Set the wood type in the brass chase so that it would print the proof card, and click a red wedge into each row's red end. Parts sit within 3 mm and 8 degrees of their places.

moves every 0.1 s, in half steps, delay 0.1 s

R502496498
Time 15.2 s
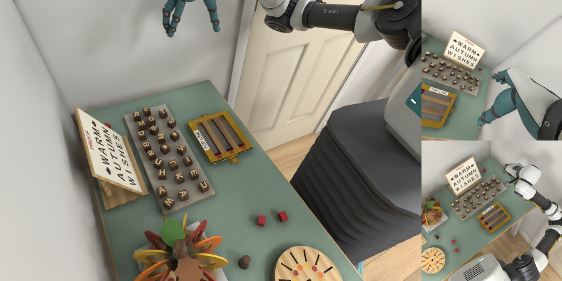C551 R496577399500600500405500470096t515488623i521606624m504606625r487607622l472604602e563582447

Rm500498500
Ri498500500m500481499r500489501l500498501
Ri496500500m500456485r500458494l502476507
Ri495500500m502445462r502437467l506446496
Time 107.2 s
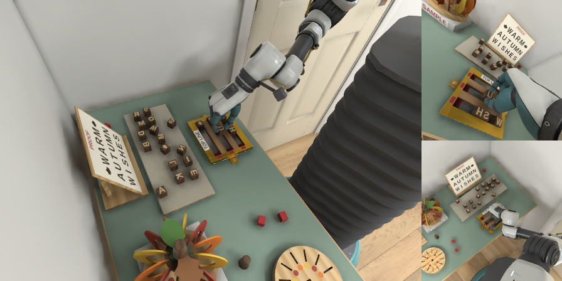C551 R519636373496600498411496455007t516532624i516562625m507545563r490543555l478541551e595576445

R499510496
R502510498
R502508498
R500504500
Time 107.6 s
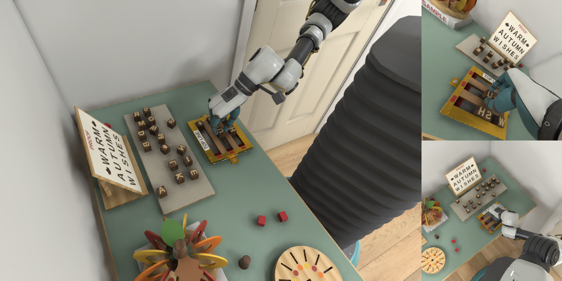C551 R519638373496600498411496455007t516532624i516562625m507545563r490543555l478541551e596577443

R498502500
R496502503
R498502500
R500502498
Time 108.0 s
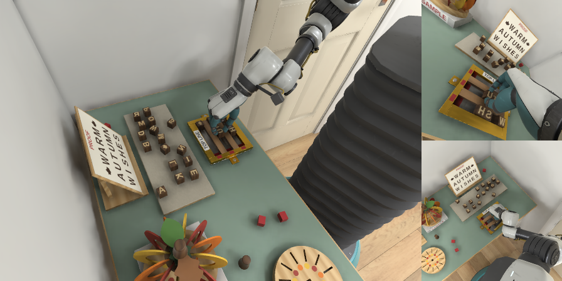C551 R518639374496600498411496455007t516532624i516562625m507545563r490543555l478541551e596577444

hold
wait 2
Rt501506498i501494498
R500500498t500501500i500499500
Rt500498500i500502500
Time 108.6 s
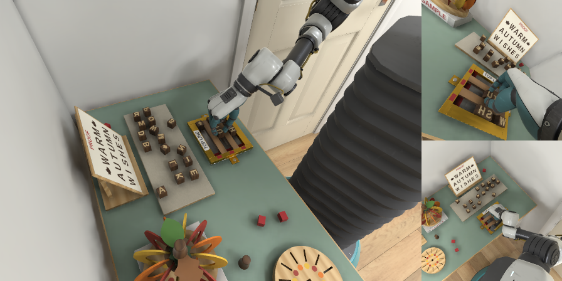C551 R518640374496600498411496455007t516532624i516562625m507545563r490543555l478541551e596577443

Rt500496500i500504500
Rt500496500i500504500
hold
Ri500501500
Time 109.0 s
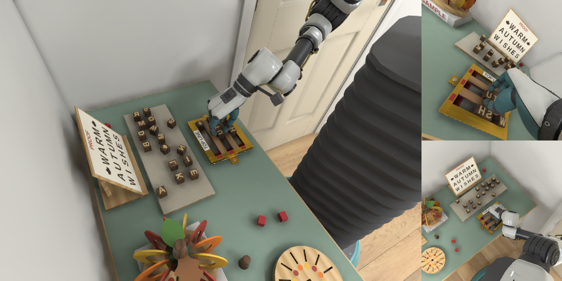C551 R518640374496600498411496455012t516528624i516565625m507545563r490543555l478541551e596577443

R502490498
R502476498t500499500
R489464498502508498500t500499500m500499504r500498504l500499503
R467460499503524493500i500501500m500498507
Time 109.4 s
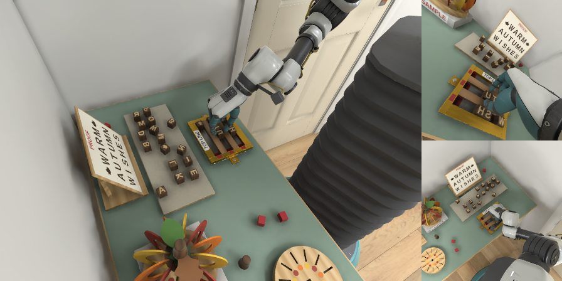C551 R518638374496600498411496455014t516527624i516566625m507545563r490543555l478541551e595576444

R443468500503544493500m500499509r500498507l501498506
R422480500501560496500i499501500m500500505r500500504l501499504
R413492502502570498500m500501504r500500504l500500502
R409496502502574500500m500500502r500500502l500500502
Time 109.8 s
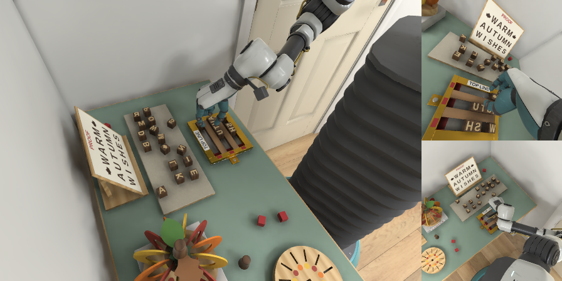C551 R508632375500600499402500482014t516526624i516568625m507543571r490541562l478539556e587579439

R407498505502576502500m500500502r500500502l501499502
R407498505502574502500m500500502r500500502l501499503
R409498504502574500500
R409498504500574500500r500499501
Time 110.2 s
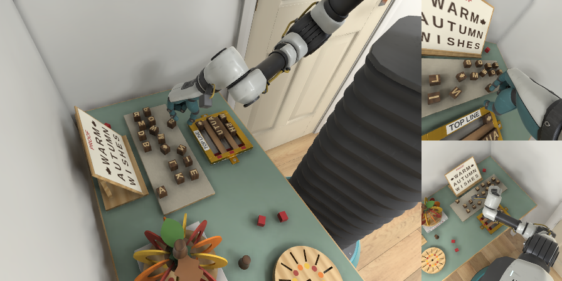C551 R488632376500600499406500535014t516526624i515568625m507543573r490541565l479539559e575585418

R413498504502572502500
R423498504502564502500
R433498502502556502500
R445498503500546502500
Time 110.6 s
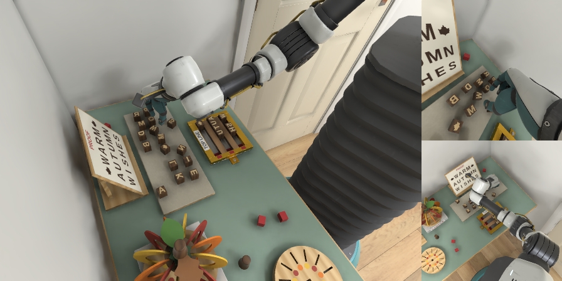C551 R470632377500600500436500576015t516526624i515568625m507543574r490540566l479539560e558581395

R460498502500536500500
R480500500500520500500
R496502499
hold
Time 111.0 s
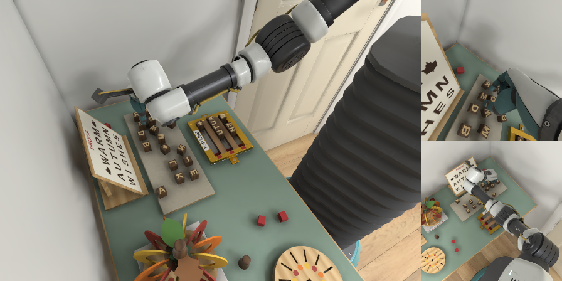C551 R460633377500600499458501591015t516526624i515568625m507543574r490540566l479539560e547572381

R502496502
hold
hold
hold
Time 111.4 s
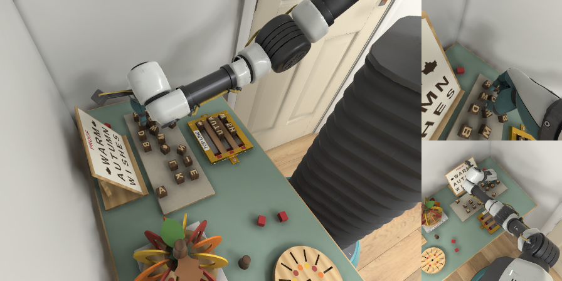C551 R460633377500600500458500591015t516526624i515568625m507543574r490540566l479539560e547572381

hold
R504494501
R505494503
R505494503
hold
